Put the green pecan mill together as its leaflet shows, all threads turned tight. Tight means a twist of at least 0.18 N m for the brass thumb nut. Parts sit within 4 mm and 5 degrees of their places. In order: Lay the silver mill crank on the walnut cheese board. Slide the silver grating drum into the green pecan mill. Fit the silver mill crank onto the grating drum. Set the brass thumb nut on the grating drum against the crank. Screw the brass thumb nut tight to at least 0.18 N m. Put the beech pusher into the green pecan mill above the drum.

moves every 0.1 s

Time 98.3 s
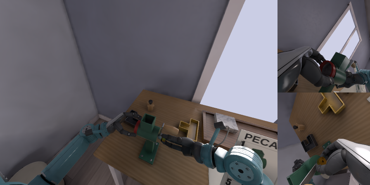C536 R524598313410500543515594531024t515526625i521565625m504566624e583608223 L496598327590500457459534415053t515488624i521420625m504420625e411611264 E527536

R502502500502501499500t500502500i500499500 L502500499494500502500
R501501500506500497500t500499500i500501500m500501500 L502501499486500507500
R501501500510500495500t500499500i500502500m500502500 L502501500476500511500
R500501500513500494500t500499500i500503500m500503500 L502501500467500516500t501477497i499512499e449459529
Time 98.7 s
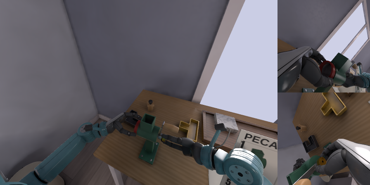C536 R525598313410500543519590538027t515524625i521566625m504567624e583608221 L496597327590500457457513411053t512488624i522421625m504420625e402606267 E527536

R500500500515500493500t500498500i500503500m500503500 L502501499460500519500t502477497
R500500500517500492500t500498499i500503500e502502487 L502501499457500520500
R501500500517500492500t500498499 L503501499457500520500
R501500500517500493500m500501500 L502501498456500521500t503478497
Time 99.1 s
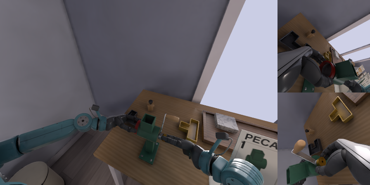C536 R525599313410501543528576558032t515522624i521569625m504569624e584609215 L497597327590499456462449423053t512488624i522421625m504420625e384578289 E527536

R500499500518500492500i500501500 L501501498454500522500
R500500499518500492500t500501500i500501500m500501501 L501501499452500523500
R500500499518500492500i500501500m500501501 L501501499452500523500t504478497
R500500500518500492500 L501501499453500523500
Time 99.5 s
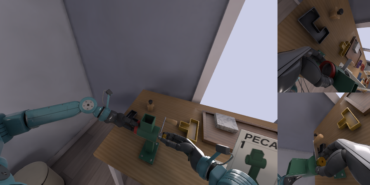C536 R524598313410500543536554576034t515522624i521570625m504571625e583611210 L496598327590499457487404475053t513488624i522421626m504420625e388569302 E527536

R500499500519500492500i500501500 L501500499453501523500
R500500499519500492500 L501500499453501523500
R501501499518500492500 L501500499453501522500
R500500500516500492500 L501500499456501520500
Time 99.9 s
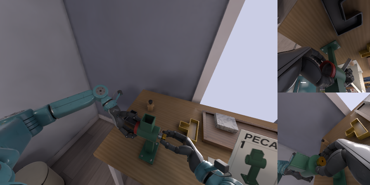C536 R524598313410500543542527587034t515522624i521571625m504571625e583611206 L496598327590500457519411542053t515488624i522421626m504420625e401575311 E527536

R500500500514500493500 L502499499462501518500
R500500500510500496500 L502499499474501513500
hold
R500500500501500500500 L501500499497500501500
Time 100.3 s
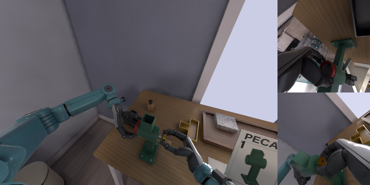C536 R524598313410500543543511590034t515522624i521571625m504571625e584610205 L496598327590500457534438571053t515488624i522420626m504420625e410577316 E527536

hold
hold
Rt500503500i500498500m500497500
Rt500505500i500495500m500495500
Rm500495500
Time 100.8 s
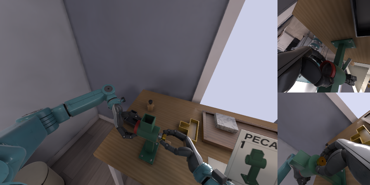C536 R524598313410500543543511590030t515524624i521570625m504569626e584610205 L496598327590500457534438571053t515488624i522420626m504420625e410577316 E527536

Rt500504500i500495500m500496500
Rt501504499i500498499m500499499 L502499500
Rt501511497i499494498m500498498
R501500500499500500500t502516495i499492497m500496498 L502499500502500499500
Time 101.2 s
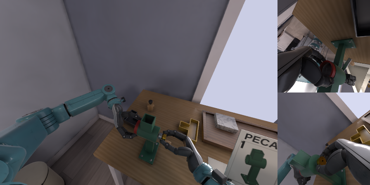C536 R524598313410500543543511590024t515527624i521566625m504565624e584610205 L496598327590500457534438571053t515488624i522420626m504420625e410577316 E527536

R501500500495500502500 L502500500512500495500
R501501500491500504500t502516496i500491498 L502500500523500489500
R501501500486500507500t502517495i500489497m500495498e498501503 L501499500535500483500
R501501501483500508500 L502499500544500479500
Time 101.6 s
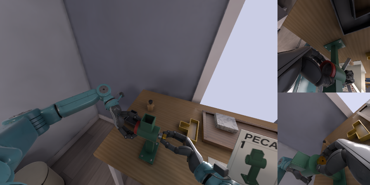C536 R524598313410500543541528587022t515528624i522566625m504564624e583611205 L496598327590500457519411541053t516488624i521420626m504420625e403576313 E527536

R501500501482501508500t502516496m500495499 L502499500548500478500
R501500501481500508500t502515496i499491497m500496499 L501499500548500478500
R502501501481500509500i499491498 L501499500548500478500
R501501501481500509500t502514496i499492498m500497499 L502499500548500477500e473484477
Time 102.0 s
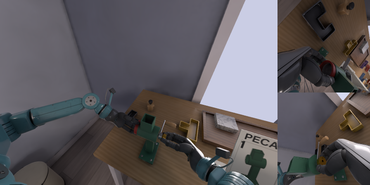C536 R524598313410500543536555575022t514527624i521565625m504564624e582611209 L496598327590500457487405473053t517488624i521420626m504420625e389571303 E527536

R501501501481500509500i499493498 L502499499547500477500
R502501501481500508500t502513497m500498499 L502498499547500477500
R502501501482500508500t502512497i500494498e504495515 L502498498546500478500
R501501500482500508500 L502499498544500479500t498478496e510564450
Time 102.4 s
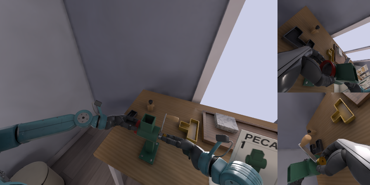C536 R524598313410500543527577557023t514527624i521565625m504564624e582610214 L496598327590500456461451422053t517488624i521420626m504420625e383573292 E527536

R502501500483500507500t503512497i500495499 L502500498543499479500
R502501501483500507500 L501500498542499479500
R502502501484500507500 L501500498539500481500
R502501501485501507500 L502500499536500482500t498479497
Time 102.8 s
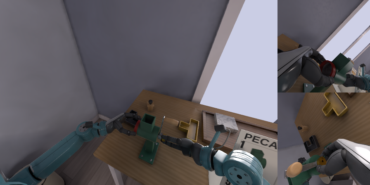C536 R524598313410500543518591538023t514527624i521565625m504564624e583608220 L496598327590501457457514411053t516488624i521420626m504420625e399604268 E527536

R502501501489501505500 L502500499527500486500
R502501501495500502500 L502500499513500493500
hold
L502500499500501499500
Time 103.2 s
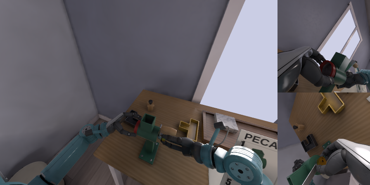C536 R524598313410500543515594531023t514527624i521565625m504564624e583608223 L496598327591501457460534415053t516488624i521420626m504420625e411611264 E527536

hold
hold
R502502501501500499500t502506499i500497499m500499500 L502500499498501500500
R502502501502500499500t500499500i500499500m500499500 L502500499494501502500
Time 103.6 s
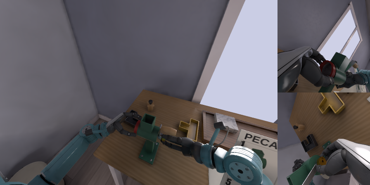C536 R524598313410500543515594532024t514526624i522565625m504564625e583608222 L496598327590500457459532415053t515488624i521420626m504420625e410611264 E527536

R501501500505500497500i500501500m500501500 L502500500485500507500e477487507
R501501500509500495500t500499500i500502500m500502500 L502501500476500511500
R500501500513500494500t500499500i500503500m500503500 L502501500467501515500
R500500500516500493500t500498500i500504500m500504500 L502501499460501518500
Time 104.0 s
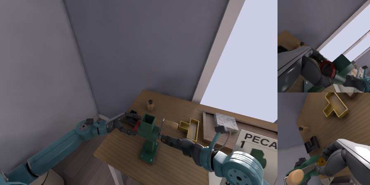C536 R524599313410500543522586545029t514523624i522568625m504566625e583609220 L496597327590500456456491410053t513488624i522421626m504420625e396601271 E527536

R500500500517500493500i500503500 L503501499457500520500e452422560
R500499500517500493500 L503501499456500520500
R501500500517500492500i500501500m500502500 L501501499454500521500t503478497i499511498
R501500500518500492500t501500500m500502500 L501501499453500523500
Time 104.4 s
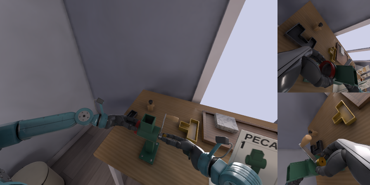C536 R524599313410500543531569565033t514522624i522570625m504569624e582610214 L496598327590499456469429437053t513488624i522421625m504420625e383571294 E527536

R500500499518500492500i500501500m500502501 L501501499453500523500
R500500499518500492500 L501501499453499523500t504477497
R500499500518500492500 L501501499453500523500
R500500500518500492500 L501500499453500523500
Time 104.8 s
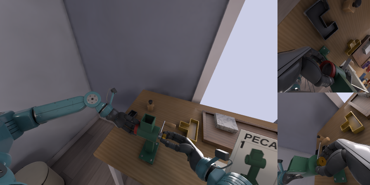C536 R524598313410500543539545581034t515522624i522571625m504571625e582611208 L496598327590500457499400498053t515488624i522420625m504420625e390570304 E527536

R500500500518500492500 L501500499453500522500
R500500500518500492500 L501500499453501522500i499513498
R500500499516500493500 L501500499457501520500
R501501500514500494500 L501500500463501518500
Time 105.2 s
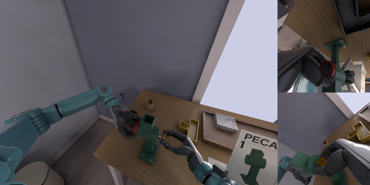C536 R524599313410500543542519589034t515522624i522571625m504571625e583611205 L496599327590499457527422557053t516488624i522420625m504420625e404575313 E527536

R500500500509500496500 L501499499476501512500
L501499499489501505500
hold
hold
